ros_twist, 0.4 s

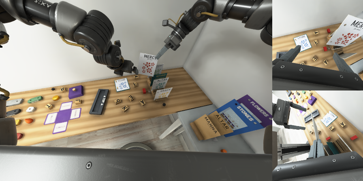R 591 -107 1108, -21 61 -76, 93 -11 -34, 2. L 525 66 1056, 55 -20 -81, -29 -96 4, 110. Base. Camera 124 2 1401, 60 2 -80, 3 -100 0

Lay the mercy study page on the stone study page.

right_twist: {linear: {x: -0.033, y: 0.098, z: -0.022}, angular: {x: 0.04, y: 0.62, z: -0.37}}
right_gripper: {position: 0.001}
left_twist: {linear: {x: -0.035, y: -0.040, z: 0.056}, angular: {x: -0.02, y: -0.29, z: -0.27}}
left_gripper: {position: 0.110}
cmd_vel: {linear: {x: 0.000, y: 0.000}, angular: {z: 0.000}}
